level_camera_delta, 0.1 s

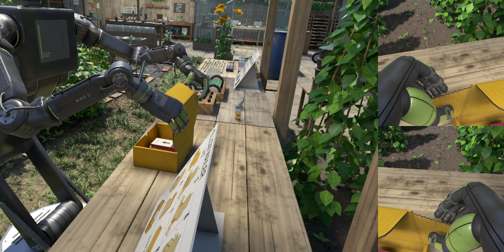R -26 315 820, 22 82 54, 93 0 -37, 22, tips 15 28 124, 21 66 125, 4 65 125, -12 65 122, -28 67 109. L 47 314 1117, -6 82 -58, -99 0 10, 20, tips 15 -30 125, 21 -65 125, 4 -65 125, -13 -65 121, -28 -67 109. Base. Camera 514, 2 37 93, 100 -5 0

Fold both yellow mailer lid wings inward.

R501505503500500500492t500504500i500496500m500495500r500495500l500494500 L499505497500500500491t500495500i500505500m500505500r500505500l500505500 B500500500
